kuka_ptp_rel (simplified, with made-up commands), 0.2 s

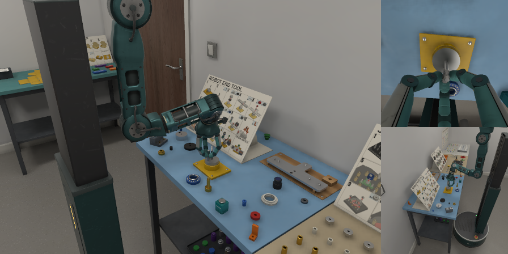R joints 14 -9 111 39 -93 107, 345 7 928, -1 0 -100, -42 -91 0, 5, tips 0 -13 152, 13 8 151, -4 2 150. Torso joints 844. Base. Camera -245 -792 1529, 49 76 -44, 84 -55 -2

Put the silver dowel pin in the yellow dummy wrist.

PTP_REL {A1 -0.41, A2 0.77, A3 4.96, A4 0.58, A5 -5.05, A6 2.77}
GRIP(19.6)
SET_thumb({thumb_x 0.0, thumb_y -8.3, thumb_z 0.8})
SET_index({index_x 7.0, index_y 3.6, index_z 0.9})
SET_middle({middle_x -10.9, middle_y 6.5, middle_z 1.7})
